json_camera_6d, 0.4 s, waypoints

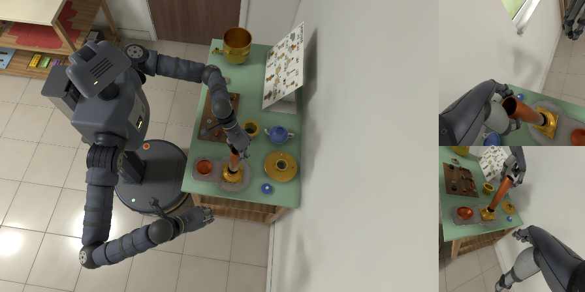R -96 273 1022, -1 40 91, 85 -47 22, 96, tips 15 -12 123, 21 106 124, 4 106 125, -13 107 122, -28 104 102. L 68 23 1114, -1 41 91, -69 -66 28, 38, tips 15 -21 124, 23 -74 125, 7 -73 125, -10 -42 56, -22 -42 51. Base. Camera 1313, 1 -40 -92
{"right": {"position": [-0.096, 0.273, 1.022], "rotation": [-0.524, -0.782, 0.338, 0.852, -0.474, 0.222], "gripper": 0.096, "thumb": [0.015, -0.012, 0.123], "index": [0.021, 0.106, 0.124], "middle": [0.004, 0.106, 0.125], "ring": [-0.013, 0.107, 0.122], "little": [-0.028, 0.104, 0.102]}, "left": {"position": [0.068, 0.023, 1.114], "rotation": [-0.720, 0.630, -0.292, -0.694, -0.662, 0.284], "gripper": 0.038, "thumb": [0.015, -0.021, 0.124], "index": [0.023, -0.074, 0.125], "middle": [0.007, -0.073, 0.125], "ring": [-0.010, -0.042, 0.056], "little": [-0.022, -0.042, 0.051]}, "base": [0.000, 0.000, 0.000]}

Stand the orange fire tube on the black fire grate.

{"right": {"position": [-0.097, 0.273, 1.022], "rotation": [-0.524, -0.782, 0.338, 0.852, -0.475, 0.222], "gripper": 0.096, "thumb": [0.015, -0.012, 0.123], "index": [0.021, 0.106, 0.124], "middle": [0.004, 0.106, 0.125], "ring": [-0.013, 0.107, 0.122], "little": [-0.028, 0.104, 0.102]}, "left": {"position": [0.068, 0.035, 1.140], "rotation": [-0.719, 0.619, -0.315, -0.694, -0.660, 0.288], "gripper": 0.023, "thumb": [0.017, -0.039, 0.120], "index": [0.022, -0.065, 0.124], "middle": [0.006, -0.063, 0.122], "ring": [-0.010, -0.042, 0.057], "little": [-0.021, -0.041, 0.052]}, "base": [0.000, 0.000, 0.000]}
